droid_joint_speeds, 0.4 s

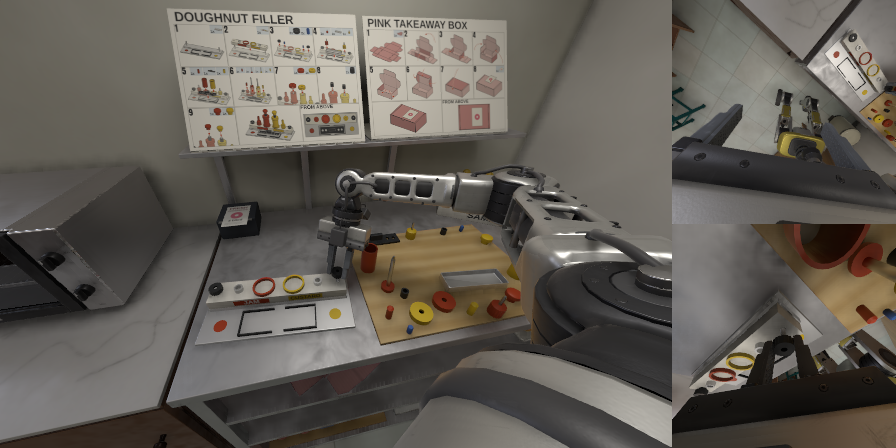R joints 68 65 -76 98 -78 84 -89, 398 -280 81, -18 33 -93, -87 -49 0, 27. L joints 160 39 -119 93 -38 107 -131, 330 200 468, 0 0 -100, 0 -100 0, 110. Torso joints 437. Base. Head -38 36. Camera 109 -53 485, 64 -49 -59, -61 -79 0

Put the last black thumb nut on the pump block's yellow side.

[-0.05, -0.01, -0.02, -0.02, -0.03, -0.05, -0.03, 0.99, 0.00, 0.00, 0.00, 0.00, 0.00, 0.00, 0.00, 0.00, 0.000, 0.000, 0.000, 0.000, 0.00, 0.00]
